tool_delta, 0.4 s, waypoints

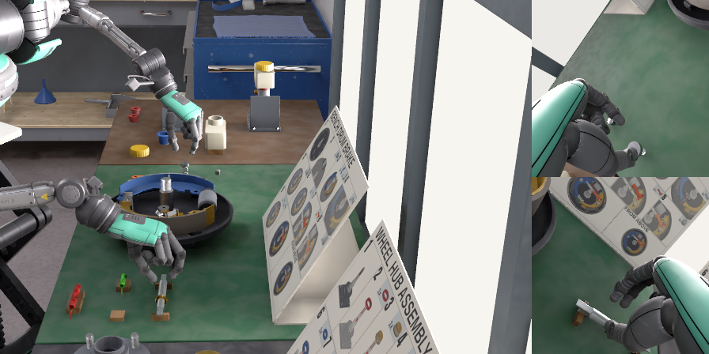R -176 750 1313, 27 96 -7, 96 -26 7, 22, tips 15 29 124, 24 65 125, 6 66 125, -10 40 66, -22 39 60. L -187 726 1884, -1 100 0, -90 -1 43, 18, tips 15 -24 125, 15 -70 125, 6 -43 74, -10 -40 66, -22 -39 60. Base. Camera 800, 1 39 92, 100 -2 0

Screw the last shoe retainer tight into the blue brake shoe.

R499501500500500500499t500500500i500500500m500500500r500500500l500500500 L485506529499499495499t500500500i500500500m499500499r500500500l500500500 B500500500
